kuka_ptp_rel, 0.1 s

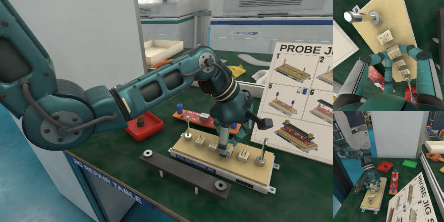R joints 33 7 95 -22 -62 -145, 410 -259 57, 7 -5 -100, -44 89 -8, 22, tips 0 -9 152, 33 19 155, -9 5 152. Torso joints 765. Base. Camera 9 -303 408, 73 42 -53, 46 -89 -8

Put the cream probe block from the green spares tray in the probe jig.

PTP_REL {A1 0.38, A2 1.66, A3 -2.16, A4 0.98, A5 -1.49, A6 -0.90}
GRIP(6.4)
